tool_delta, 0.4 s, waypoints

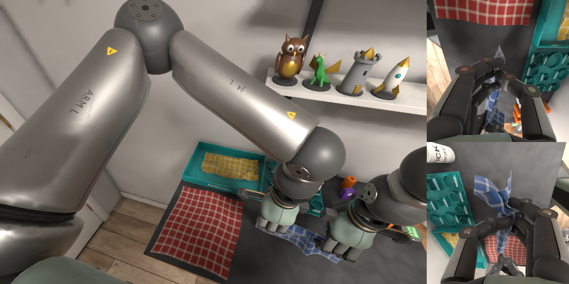R 289 492 174, 3 99 12, -30 13 -94, 0, tips 0 11 126, 23 24 147, 0 17 148, -23 18 146. L 152 490 218, 3 99 13, 31 -13 94, 0, tips 0 3 143, 23 0 143, 0 -12 148, -23 1 144. Base. Camera 650, 0 69 72, 100 0 0

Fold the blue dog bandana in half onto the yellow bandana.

R500500500t500502497i500500500m500491497r500500500 L500500500t500489494i500501500m500514495r500501499 B500500500
